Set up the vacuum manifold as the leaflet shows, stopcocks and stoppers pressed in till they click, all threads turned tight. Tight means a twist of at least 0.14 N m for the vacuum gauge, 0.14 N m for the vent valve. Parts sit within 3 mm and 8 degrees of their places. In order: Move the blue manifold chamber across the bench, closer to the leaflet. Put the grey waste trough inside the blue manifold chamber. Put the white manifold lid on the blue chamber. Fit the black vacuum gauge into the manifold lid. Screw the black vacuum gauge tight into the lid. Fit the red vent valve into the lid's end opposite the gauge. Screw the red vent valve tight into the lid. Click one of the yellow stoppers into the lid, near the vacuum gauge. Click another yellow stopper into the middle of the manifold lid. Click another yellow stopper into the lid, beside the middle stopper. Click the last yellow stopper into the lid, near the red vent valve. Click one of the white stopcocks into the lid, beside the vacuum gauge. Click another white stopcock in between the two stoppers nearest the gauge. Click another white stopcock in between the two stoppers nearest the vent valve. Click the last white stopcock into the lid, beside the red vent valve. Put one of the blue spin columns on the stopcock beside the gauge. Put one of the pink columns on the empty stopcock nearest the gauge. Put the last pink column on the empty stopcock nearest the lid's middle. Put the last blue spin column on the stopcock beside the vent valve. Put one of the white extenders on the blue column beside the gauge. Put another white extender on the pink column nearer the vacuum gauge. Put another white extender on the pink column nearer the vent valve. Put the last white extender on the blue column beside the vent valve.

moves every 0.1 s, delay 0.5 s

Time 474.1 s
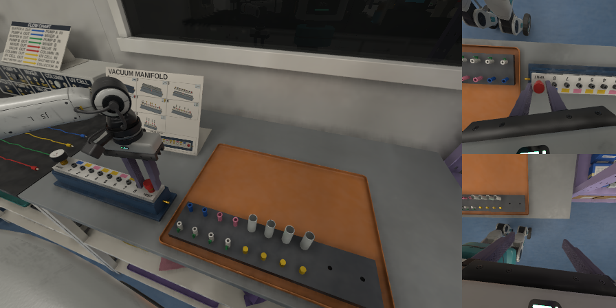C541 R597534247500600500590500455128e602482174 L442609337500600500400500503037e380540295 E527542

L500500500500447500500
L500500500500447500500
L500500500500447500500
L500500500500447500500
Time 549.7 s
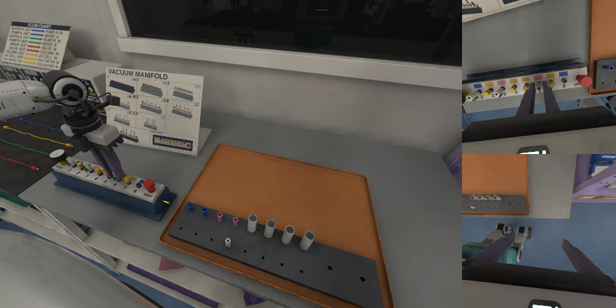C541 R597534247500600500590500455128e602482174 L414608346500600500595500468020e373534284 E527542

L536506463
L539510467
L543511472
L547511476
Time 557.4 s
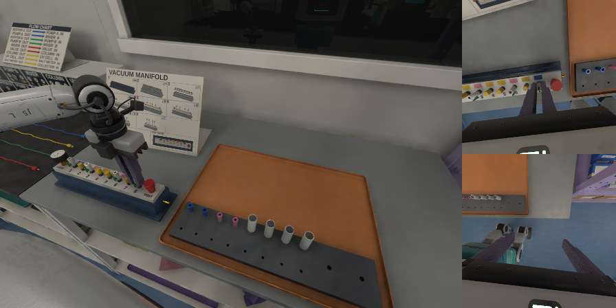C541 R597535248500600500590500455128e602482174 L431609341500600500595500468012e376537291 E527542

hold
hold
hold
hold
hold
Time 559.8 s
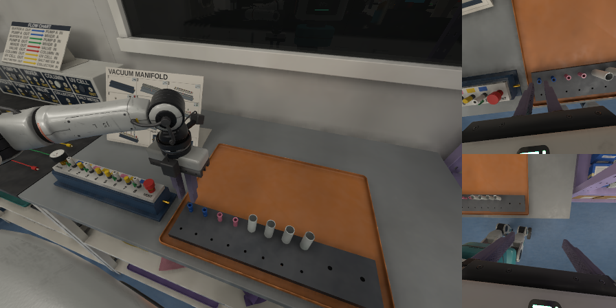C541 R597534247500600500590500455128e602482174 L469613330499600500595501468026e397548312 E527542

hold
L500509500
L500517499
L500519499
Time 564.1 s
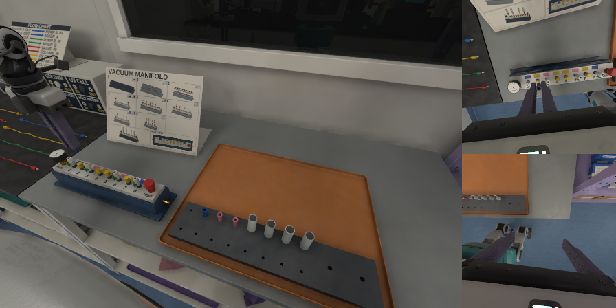C541 R597534247500600500590500455128e602482174 L380591360501600500595499468014e374534286 E527542

hold
hold
hold
L500503499
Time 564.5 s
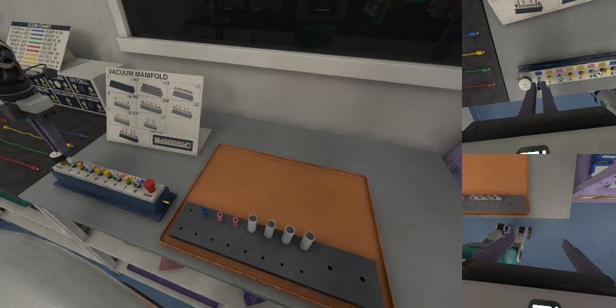C541 R597534247500600500590500455128e602482174 L371596361500600500595500468014e374534286 E527542

L501507499
L501508500
L500507501
L499504500
hold
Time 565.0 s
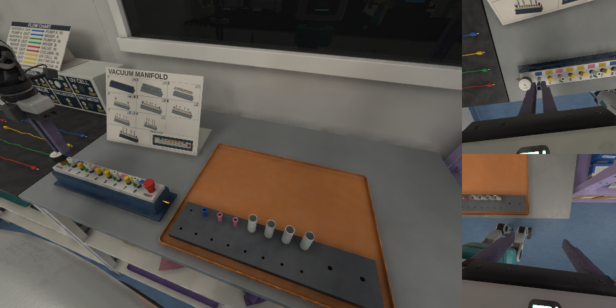C541 R597534247500600500590500455128e602482174 L371596361500600500595500468014e374534286 E527542

L500500500
hold
L500501500
L500503500
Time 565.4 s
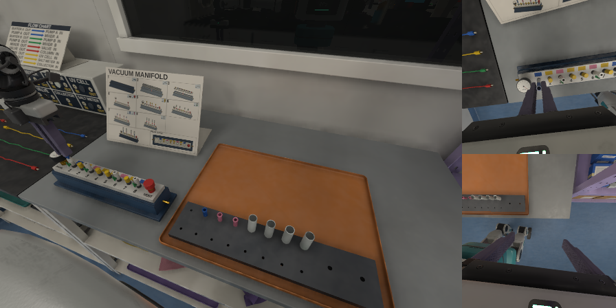C541 R597534247500600500590500455128e602482174 L372599361500600500595500468014e374534285 E527542

L500504500
L500505500
L500505500
L500504500
hold
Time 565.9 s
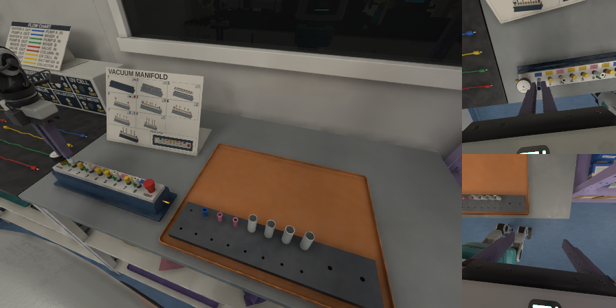C541 R597534247500600500590500455128e602482174 L372600360500600500595500468014e374534285 E527542

hold
L500502500
L500501500499500500510
L500500500499500500508
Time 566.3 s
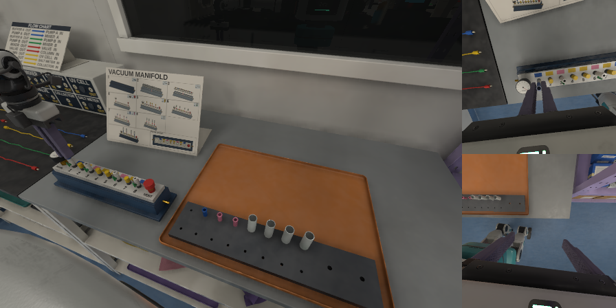C541 R597534248500600500590500455128e601482174 L371601361500600501595500468014e374534286 E527542

hold
hold
hold
hold
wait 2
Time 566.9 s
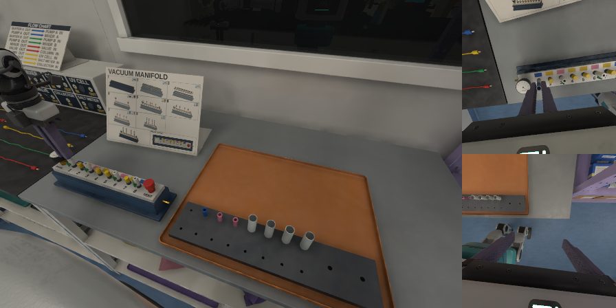C541 R597534247500600500590500455128e602482174 L371601360500600500595500468023e374534286 E527542

L500489500
L502478500
L512471496
L525471492
L538481487500500500500
L547493484500500500504
L551502483
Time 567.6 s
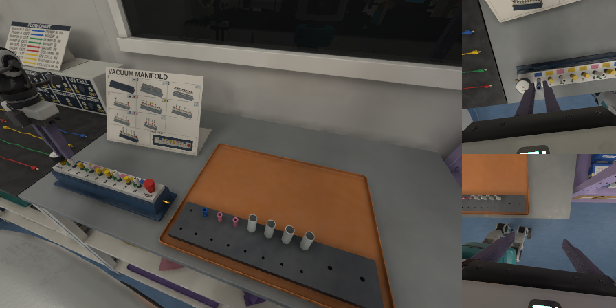C541 R597534247500600500590500455128e602482174 L372600361500600500595500468022e374534286 E527542

L551505483
L552506483
L552506483
L552506483
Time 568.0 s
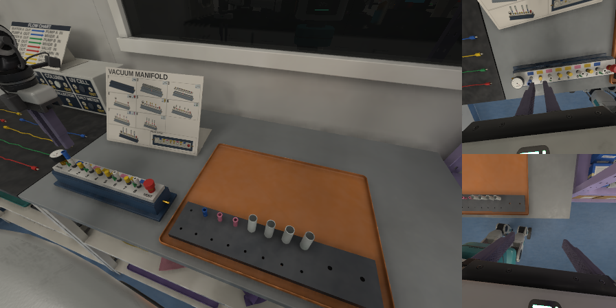C541 R597534247500600500590500455128e602482174 L382588358500600500595501468022e373533284 E527542

L552506483
L552506483
L551506483
L551505483
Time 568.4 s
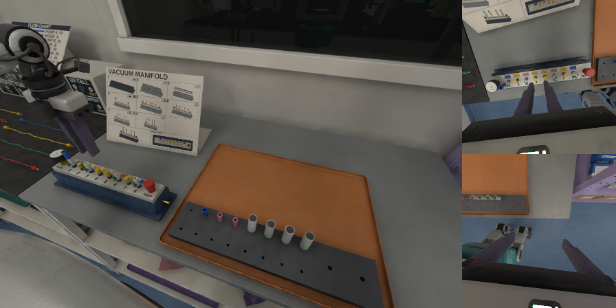C541 R597534247500600500590500455128e602482174 L404590350499600500595501468026e373532283 E527542

L551505483
L551506483e522511529
L551506483
L551505484
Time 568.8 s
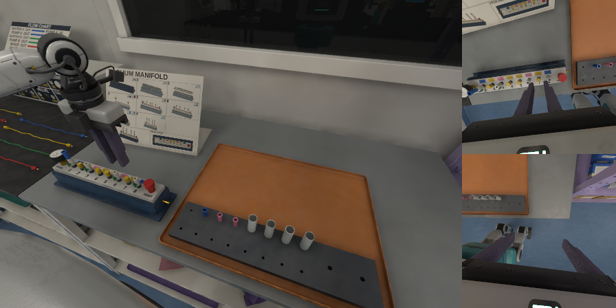C541 R597534247500600500590500455128e602482174 L426592343499600500595501468026e376535289 E527542

L551505483
L551506483
L551507483
L550512484
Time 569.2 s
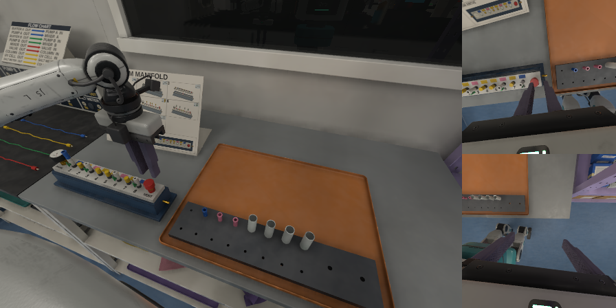C541 R597534247500600500590500455128e602482174 L449595336499600500595501468026e384541301 E527542

L546518485e538513517
L532530489500501499500e524513508
L516538495
L505535498
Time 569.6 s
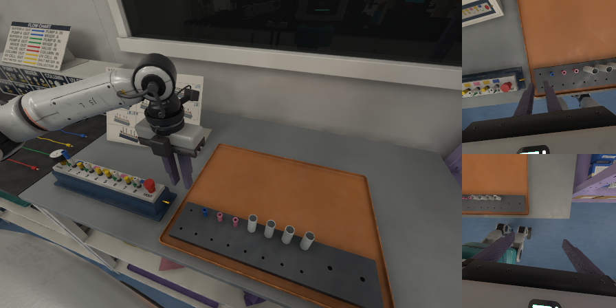C541 R597534247500600500590500455128e602482174 L471597329499600500595501468026e400547315 E527542

L501525499
L500513500
hold
hold
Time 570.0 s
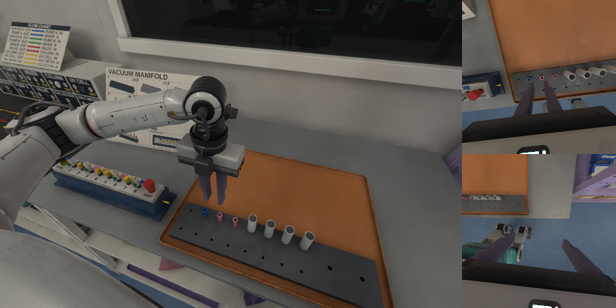C541 R597534247500600500590500455128e601482174 L490605323499600500595501468026e417553322 E527542

hold
L500508500
L500516501
L500519501
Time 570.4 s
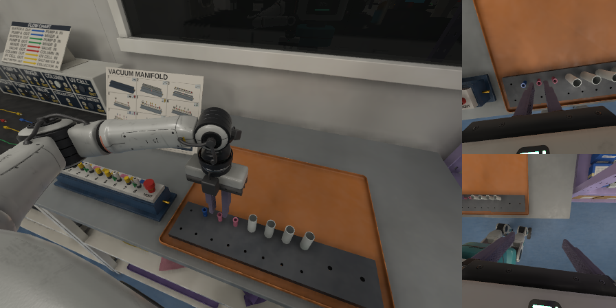C541 R597534247500600500590500455128e602482174 L491617322499600500595500468026e417558321 E527542

L500516500
L500509499
hold
hold
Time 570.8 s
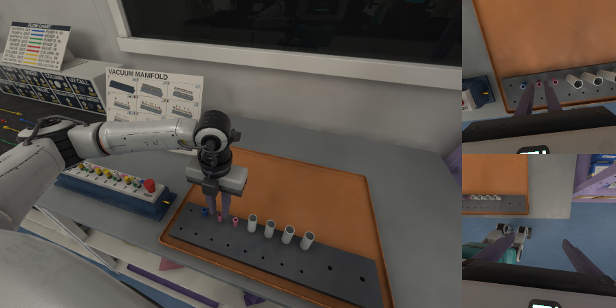C541 R597534247500600500590500455128e602482174 L491619323500600500595500468026e417558321 E527542

L500500500500500500474
hold
hold
hold
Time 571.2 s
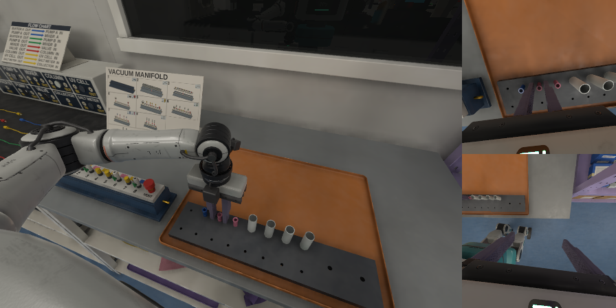C541 R597534247500600500590500455128e602482174 L491625323500600500595500468026e416561320 E527542

hold
hold
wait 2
L500488500
L500475500
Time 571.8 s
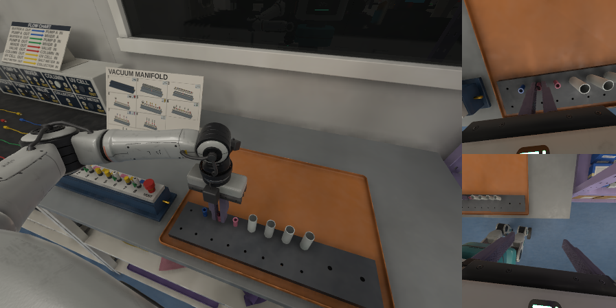C541 R597534247500600500590500455128e602482174 L491625323500600500595500468014e416561320 E527542

L500461501
L496453503
L482457510
L466468518
L456480523
L452488526
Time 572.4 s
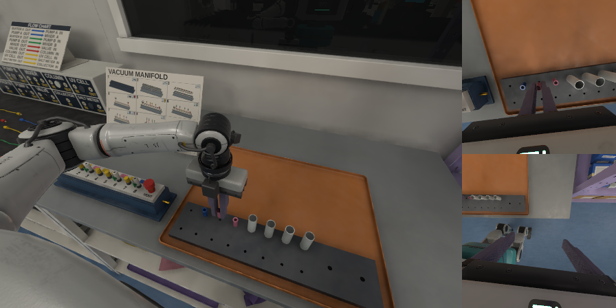C541 R597534247500600500590500455128e602482174 L491617323500600500595500468014e417559321 E527542

L452493527
L451494526
L450494526
L450493525
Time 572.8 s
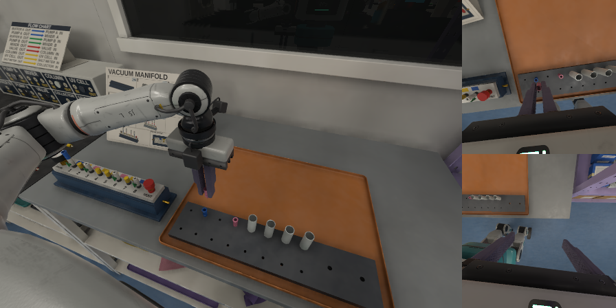C541 R597534247500600500590500455128e602482174 L481601328500600500595500468014e410551320 E527542

L450493523
L448494520
L446494515
L446493511
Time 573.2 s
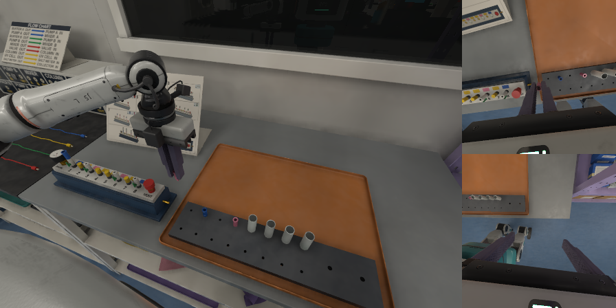C541 R597534247500600500590500455128e602482174 L460597339500600500595500468014e394545310 E527542

L446493509
L445494508500499500500
L444495507
L445495507
